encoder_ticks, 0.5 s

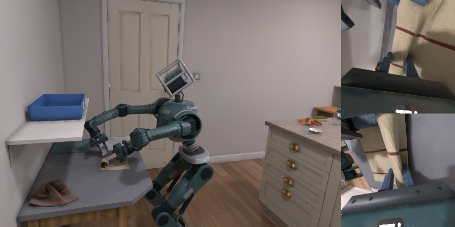R joints 86 18 -95 64 112 -95 -41, 486 -79 793, -41 12 -91, 91 -4 -41, 24. L joints 89 22 -122 120 6 -83 29, 492 39 800, 90 -13 -42, -42 1 -91, 34. Torso joints 266. Base. Camera 565 1397 1426, -32 -92 -24, -95 32 4
3030,2251,965,2774,3322,972,1585,24,3065,2298,665,3414,2117,1108,2377,34,266,0,0,2048

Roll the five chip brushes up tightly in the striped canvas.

3030,2249,965,2773,3321,970,1583,17,3065,2298,665,3414,2117,1108,2377,30,266,0,0,2048
